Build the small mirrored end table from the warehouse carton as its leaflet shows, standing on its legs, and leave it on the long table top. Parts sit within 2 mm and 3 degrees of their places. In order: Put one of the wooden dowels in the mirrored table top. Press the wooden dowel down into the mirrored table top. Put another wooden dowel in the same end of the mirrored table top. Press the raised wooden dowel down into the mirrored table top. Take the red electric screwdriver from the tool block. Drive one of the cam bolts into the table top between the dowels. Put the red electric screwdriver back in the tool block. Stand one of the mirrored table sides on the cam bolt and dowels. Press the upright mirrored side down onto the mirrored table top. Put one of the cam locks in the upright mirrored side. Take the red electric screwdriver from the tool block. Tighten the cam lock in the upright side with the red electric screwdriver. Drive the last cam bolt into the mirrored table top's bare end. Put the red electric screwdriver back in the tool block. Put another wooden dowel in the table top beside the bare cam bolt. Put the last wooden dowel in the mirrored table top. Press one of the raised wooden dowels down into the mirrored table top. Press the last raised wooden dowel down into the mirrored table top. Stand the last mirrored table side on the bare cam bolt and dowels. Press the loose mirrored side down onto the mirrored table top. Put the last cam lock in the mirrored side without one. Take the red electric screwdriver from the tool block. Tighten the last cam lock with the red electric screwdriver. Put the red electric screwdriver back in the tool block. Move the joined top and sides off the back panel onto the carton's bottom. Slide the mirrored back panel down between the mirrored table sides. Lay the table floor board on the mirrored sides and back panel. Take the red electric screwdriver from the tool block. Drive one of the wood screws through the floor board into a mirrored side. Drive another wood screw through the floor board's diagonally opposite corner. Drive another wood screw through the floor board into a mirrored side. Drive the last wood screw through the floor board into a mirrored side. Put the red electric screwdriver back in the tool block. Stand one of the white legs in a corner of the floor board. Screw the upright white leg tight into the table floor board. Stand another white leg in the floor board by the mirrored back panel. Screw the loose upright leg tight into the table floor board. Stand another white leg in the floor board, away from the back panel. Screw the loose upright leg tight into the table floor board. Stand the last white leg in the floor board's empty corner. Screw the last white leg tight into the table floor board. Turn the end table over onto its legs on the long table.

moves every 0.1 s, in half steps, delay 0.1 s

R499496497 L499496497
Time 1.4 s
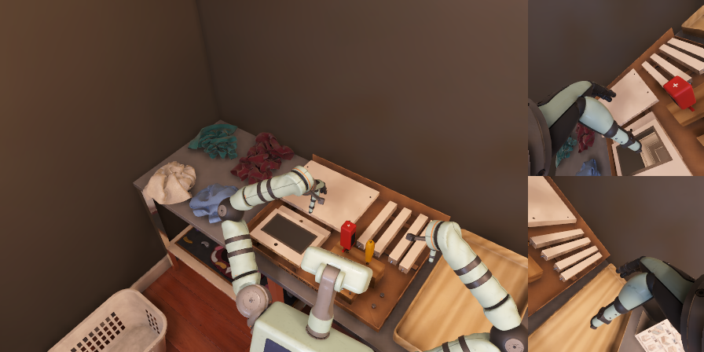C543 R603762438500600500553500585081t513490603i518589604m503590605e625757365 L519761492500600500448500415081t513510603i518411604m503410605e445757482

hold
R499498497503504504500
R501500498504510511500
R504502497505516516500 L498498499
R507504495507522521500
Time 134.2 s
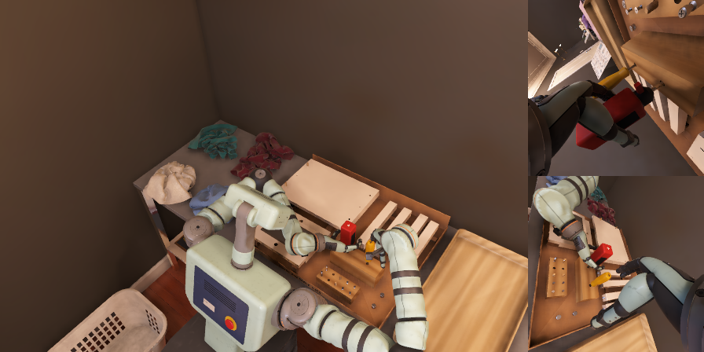C543 R561766441500600500491500600081t513489603i517589604m504590605e559754352 L547802484562527574423500564072t513503604i518418606m503418605e468768528

L510502516
L504500511
L500498504
hold
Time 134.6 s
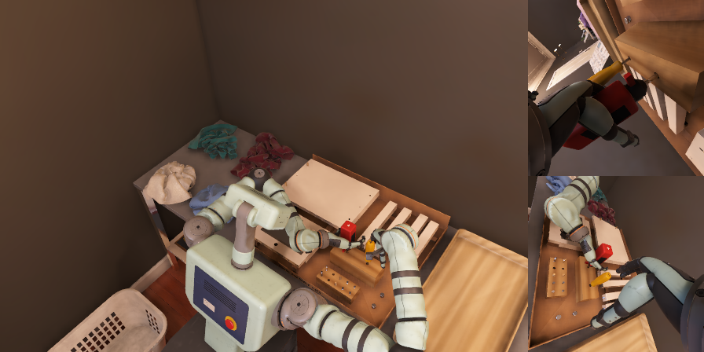C543 R561766441500600500491500600081t513489603i517589604m504590605e559754352 L550803487562528574424500564072t513503604i518418606m503418605e467768529

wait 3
Lt500498500m500501500
Lt500494500i500504500m500505500
hold
Lt500495500i500504500m500505500
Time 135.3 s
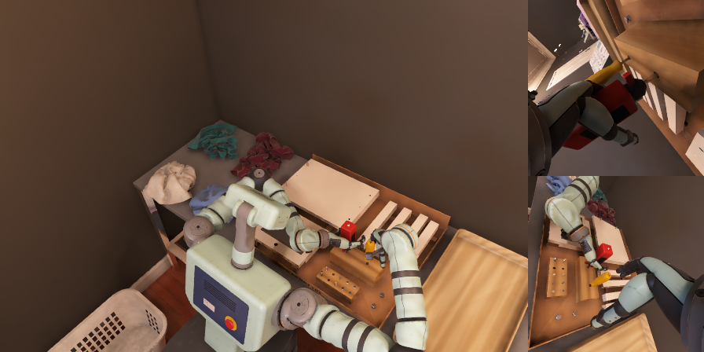C543 R561766441500600500491500600081t513489603i517589604m504590605e559754352 L550803487562528573424500564066t513500604i518420606m503421605e467768529

Lt500495500i500504500m500505500
Lt499495500i500504500m500505500
Lt499495500i500504500m500505500
Lt500495500i500504500m500505500
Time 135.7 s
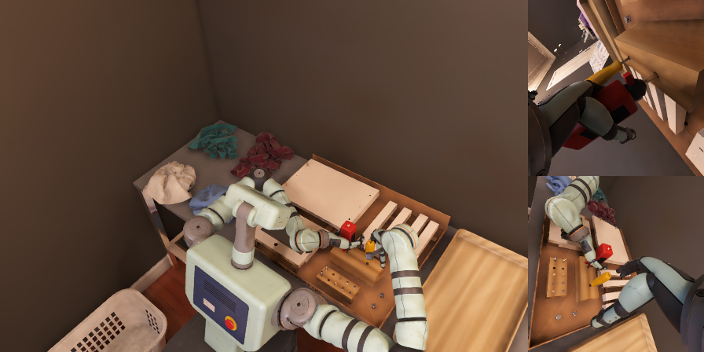C543 R561766441500600500491500600081t513489603i517589604m504590605e559754352 L550803487562528573424500564055t513494604i518425606m503427605e467768529

Lt500495500i500504500m500505500
Lt500496500i500504500m500505500
Lt500496500i500504500m500505500
Lt500496500i500505500m500505500
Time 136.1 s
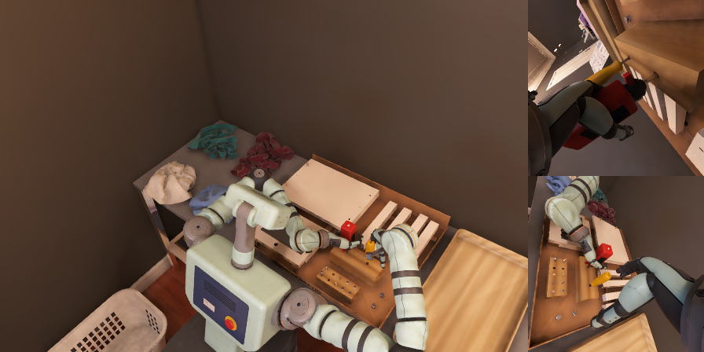C543 R561766441500600500491500600081t513489603i517589604m504590605e559754352 L550803487562528573424500564045t513489604i518430606m503433605e467768529

Lt500496500i500505500m500505500
Lt500496500i500505500m500505500
Lt500496500i500505500m500505500
Lt500496500i500506500m500505500
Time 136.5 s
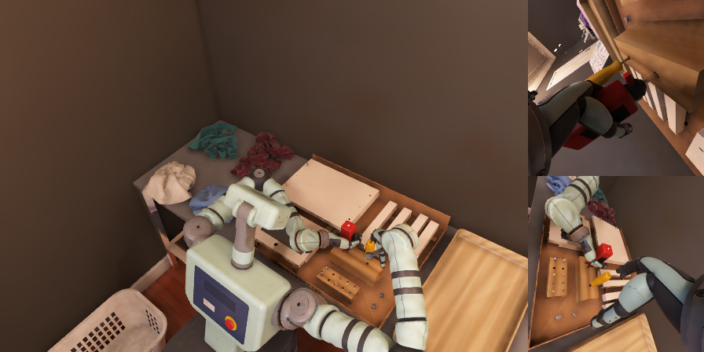C543 R561766441500600500491500600081t513489603i517589604m504590605e559754352 L550803487562528573424500564033t513484604i518437606m503439605e467768529

Lt500496500i500506500m500505500
Lt500496500i500501500m500505500
Lt500496500m500505500
Lt500501500m500505500
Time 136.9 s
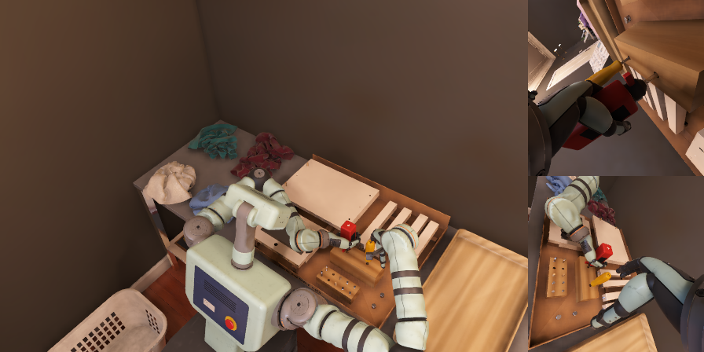C543 R561766441500600500491500600081t513489603i517589604m504590605e559754352 L550803487562528573424500564026t513481605i518440606m503445605e467768529

Lm500505500
Lm500505500
Lm500505500
Lm500505500
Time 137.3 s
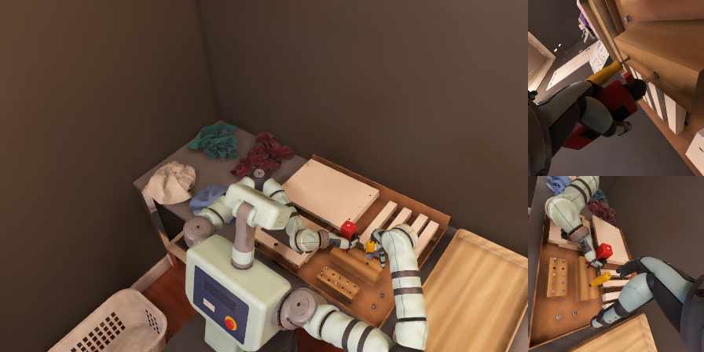C543 R561766441500600500491500600081t513489603i517589604m504590605e559754352 L550803487562528573424500564024t513482605i518439606m503451605e467768529

Lt500495499i500504499m500501499
Lt503473491i499518495m500507496
Lt506456477i499529487m501513491
Lt507453469i499532483m501517489
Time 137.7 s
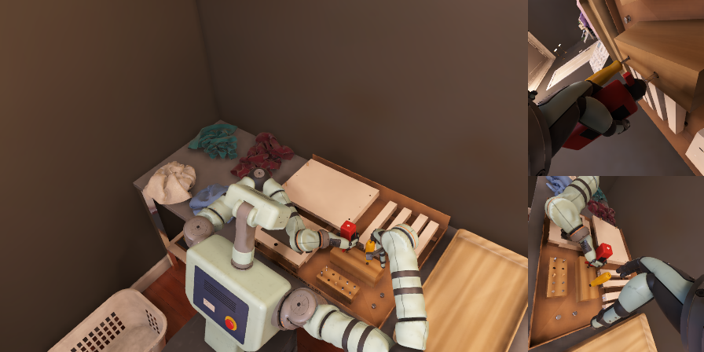C543 R561766441500600500491500600081t513489603i517589604m504590605e559754352 L550803487562528573424500564015t513476603i517444604m503454604e467768529

Lt507457472i499530485m501515491
Lt506459474i499527487m500513494
hold
Lt507458473m501511495
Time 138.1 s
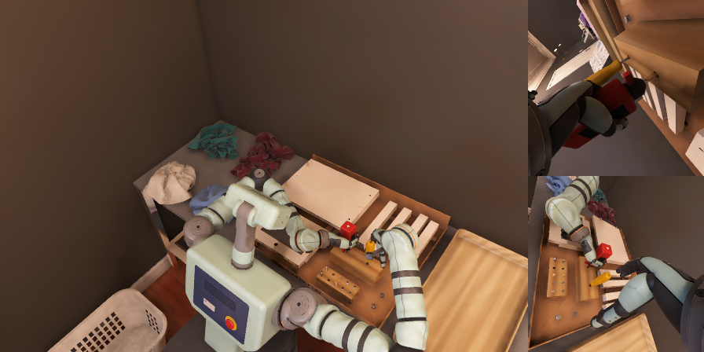C543 R561766441500600500491500600081t513489603i517589604m504590605e559754352 L550803488562528573424500564010t513474602i518447602m503457602e467768529

hold
hold
Lt499482497i499518495m501512489
Lt498487500i499523488m501517485
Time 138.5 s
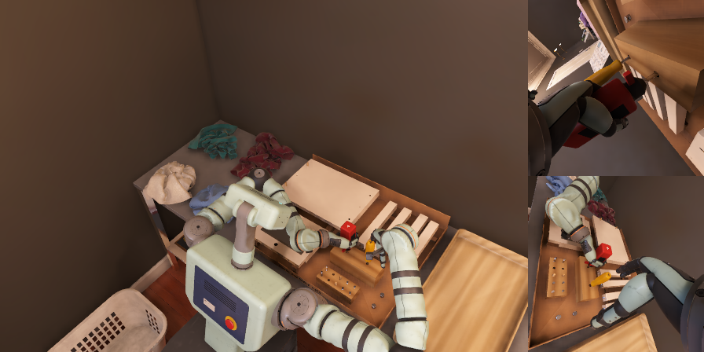C543 R561766441500600500491500600081t513489603i517589604m504590605e559754352 L550803488562528573423501564010t513474602i518447602m504457602e467768529

hold
Lt499481498i499521490m501512491
Lt500478497
Lt500479497
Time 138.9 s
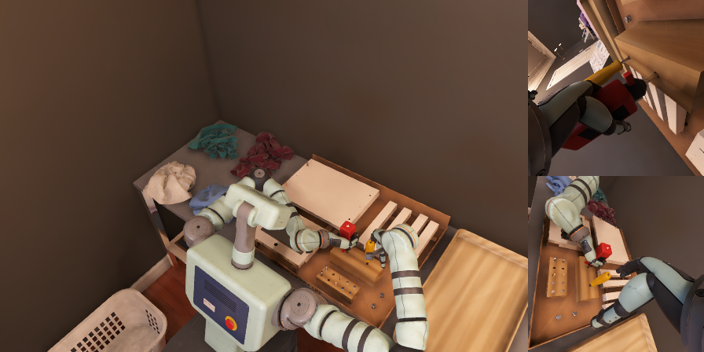C543 R561766441500600500491500600081t513489603i517589604m504590605e559754352 L550803487562528573424501564014t511482606i518449601m504460597e467768529

Lt500480498m501512492
hold
hold
hold
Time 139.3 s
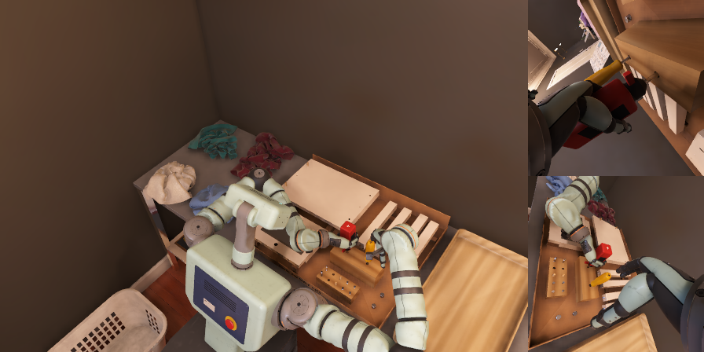C543 R561766441500600500491500600081t513489603i517589604m504590605e559754352 L550803488562528573424501564017t511483607i518448602m504459598e467768529

L496498498
hold
hold
hold
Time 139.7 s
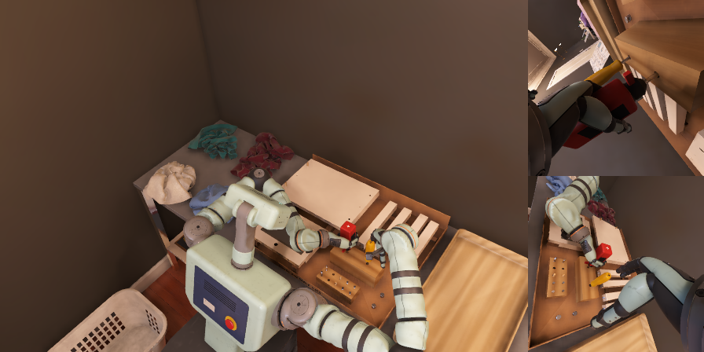C543 R561766441500600500491500600081t513489603i517589604m504590605e559754352 L550803488562528573424501564017t511483607i518448602m504459598e467768529

hold
hold
hold
hold
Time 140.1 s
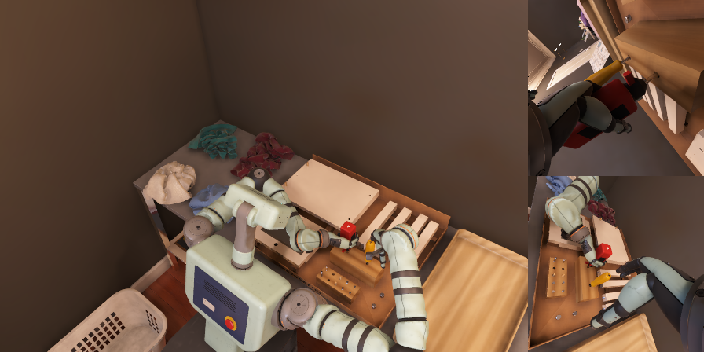C543 R561766441500600500491500600081t513489603i517589604m504590605e559754352 L550803487562528573424501564017t511483607i518448602m504459598e467768529

hold
hold
hold
L496492498e501488498
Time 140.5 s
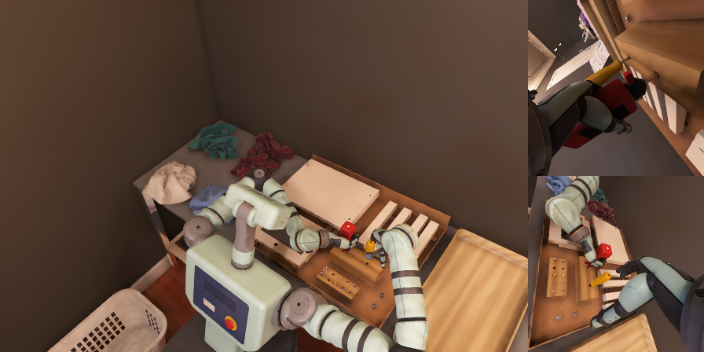C543 R561766441500600500491500600081t513489603i517589604m504590605e559754352 L550803487562528573424501564017t511483607i518448602m504459598e467768529

L496484498
L496470498
L496458498
L496450500
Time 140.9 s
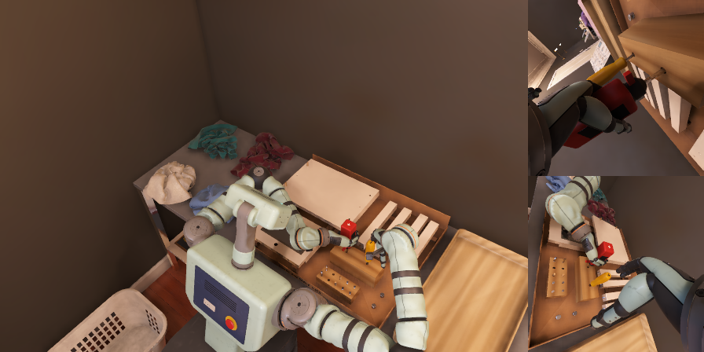C543 R561766441500600500491500600081t513489603i517589604m504590605e559754352 L550798487562528573424500564017t511483607i519448602m504459598e466764529

L496444500
L494440495499502502500e491458496
L489438486500506504500e487448496
L475442465498516508500e480450499
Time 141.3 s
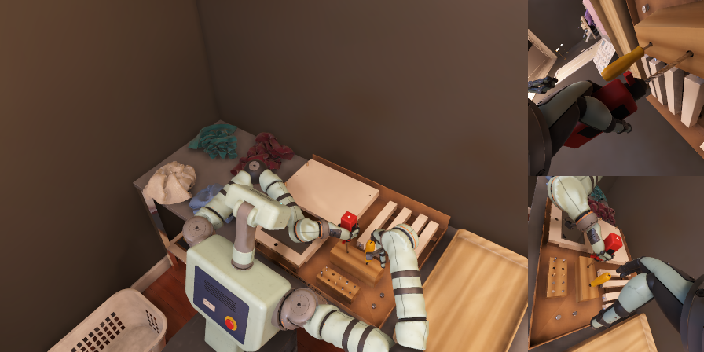C543 R561766441500600500491500600081t513489603i517589604m504590605e559754353 L550788486563528573424500565017t511483607i519448602m504459598e465758529

L460448445497526510500e477456502
R496496498 L445458435497538510500e469466509
L434470431497546505500e459476520
L426488443496546498500
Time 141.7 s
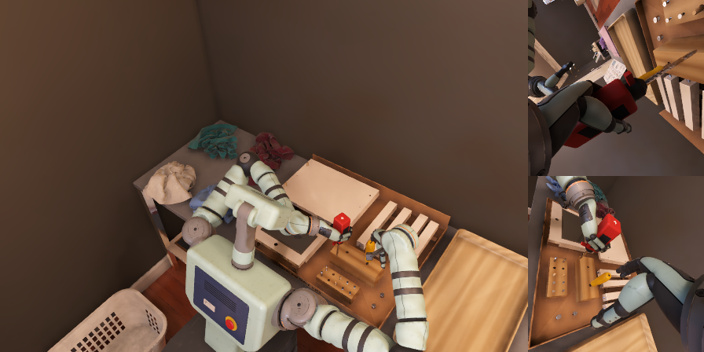C543 R561766441500600500491500600081t513489603i517589604m504590605e559754353 L541778474576533556441496581017t511483607i519448602m504459598e459747529

L426506456497542492500
L445524475498530490500
L469530491499516493500
L485526495499508497500
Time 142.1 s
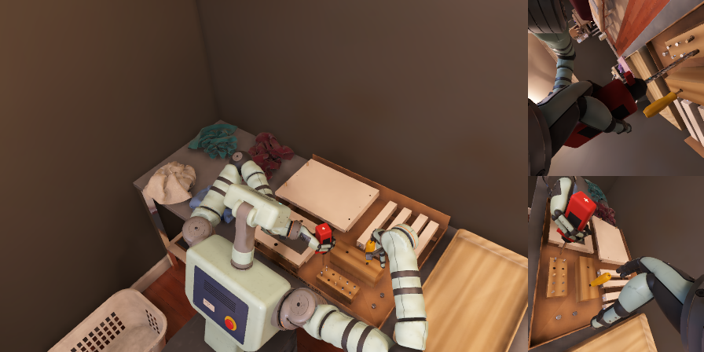C543 R561766441500600500491500600081t513489603i517589604m504590605e559754352 L528781465590529534464500593017t511483607i519448602m504459598e452752536

L493516496
L496506498
L496500500
L496498500
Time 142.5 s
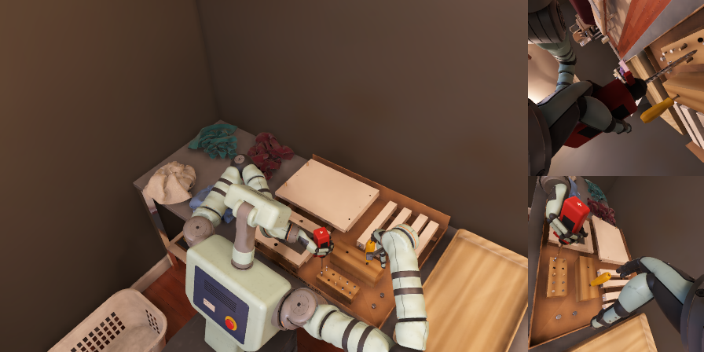C543 R561766441500600500491500600081t513489603i517589604m504590605e559754352 L528784465590528532467500594017t511483607i519448602m504459598e452758538

hold
hold
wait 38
L497500501499500502500
L499502502496500503500
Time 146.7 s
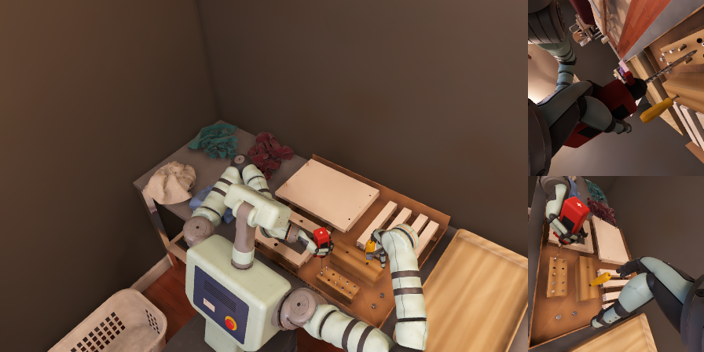C543 R561766441500600500491500600081t513489603i517589604m504590605e559754352 L527785465590528532467500594017t511483607i519448602m504459598e452758538

L499504502496500503500
L499504502496500503500
L497502501
hold
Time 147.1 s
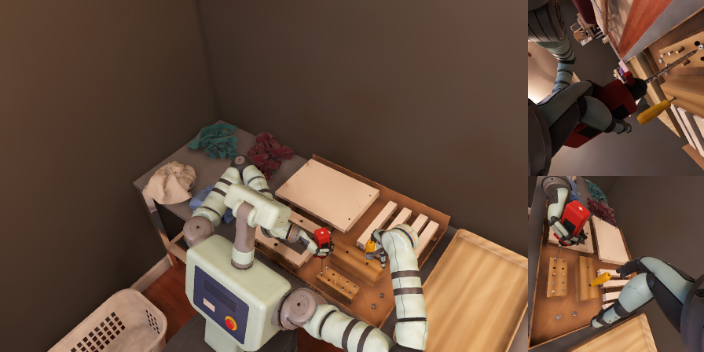C543 R561766441500600500491500600081t513489603i517589604m504590605e559754352 L528787465590531531466502594017t511483607i519448602m504459598e451760539

L496498500
L496500498
L496502498
L496504498
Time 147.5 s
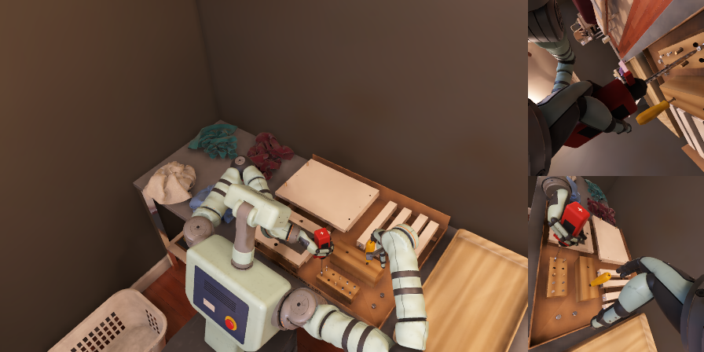C543 R561766441500600500491500600081t513489603i517589604m504590605e559754352 L528787465590531531466502594017t511483607i519448602m504459598e451760539

L496502500
L496502500
hold
hold
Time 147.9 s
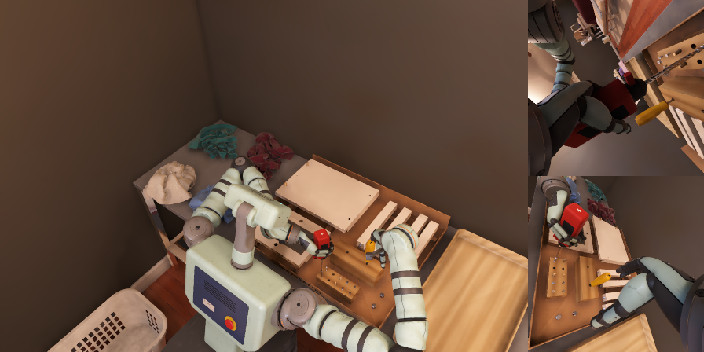C543 R561766441500600500491500600081t513489603i517589604m504590605e559754352 L528788465590531531466502594017t510483607i519448602m504459599e452761539

hold
hold
hold
hold
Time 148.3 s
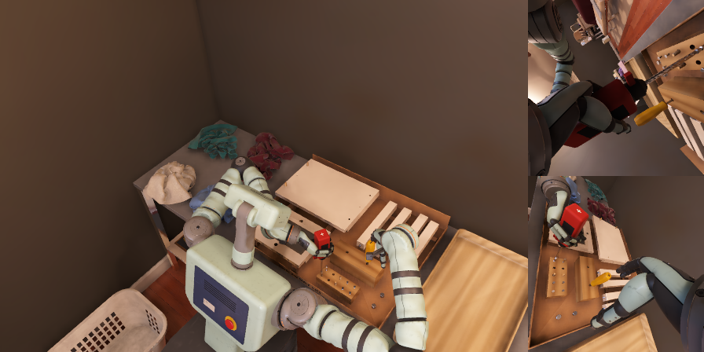C543 R561766441500600500491500600081t513489603i517589604m504590605e559754352 L528788465590531531466502594017t510483607i519448602m504459599e452761539

hold
L498492499
L498486499
L498480499
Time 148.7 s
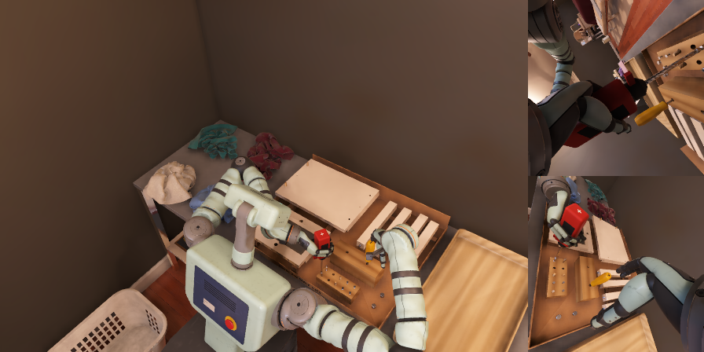C543 R561766441500600500491500600081t513489603i517589604m504590605e559754352 L528788465590531531466502594017t510483607i519448602m504459599e452761539

L496476498
L496478500
L496484500
hold
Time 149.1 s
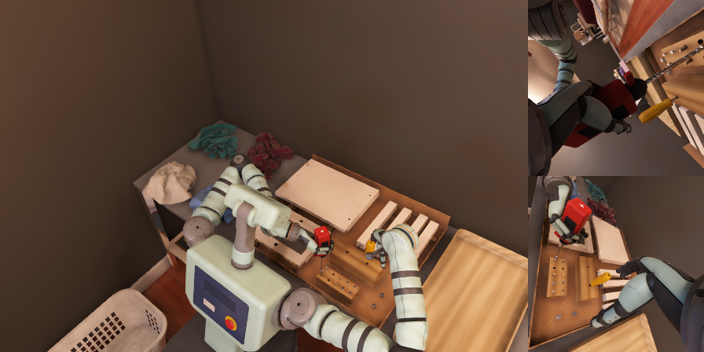C543 R561766441500600500491500600081t513489603i517589604m504590605e559754352 L528784465590531531466502594017t510483607i519448602m504459599e451758539

hold
hold
L496494498
hold
hold
